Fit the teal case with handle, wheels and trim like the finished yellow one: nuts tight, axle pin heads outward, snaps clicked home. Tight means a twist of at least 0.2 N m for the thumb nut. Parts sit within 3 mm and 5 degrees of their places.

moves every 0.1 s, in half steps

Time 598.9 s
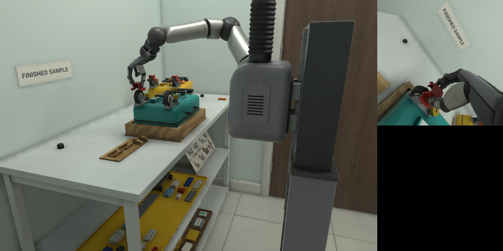C518 R450543522503599510406499535021t513522604i520555605m505555605r491536547e541493538

R498504498
R500504498t503519494
R503502496
R503502496
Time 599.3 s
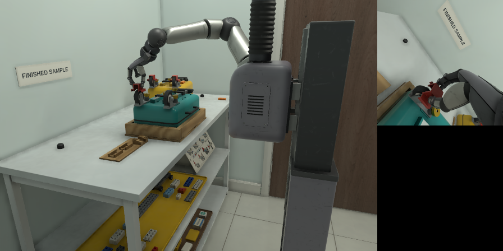C518 R450544521502599510406499535021t513522604i520555605m505555605r491536547e541493538

R500502498
R500504498
R500506498
R500504498
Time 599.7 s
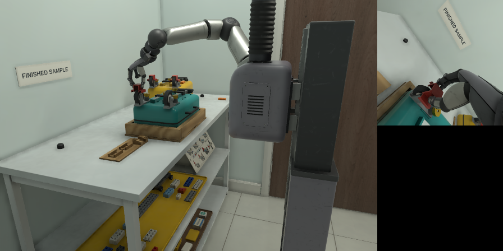C518 R450545521502599510406499535021t514522604i520555605m505555605r491536547e541493538

hold
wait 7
R500504498
R500510498
R500512498500498500500
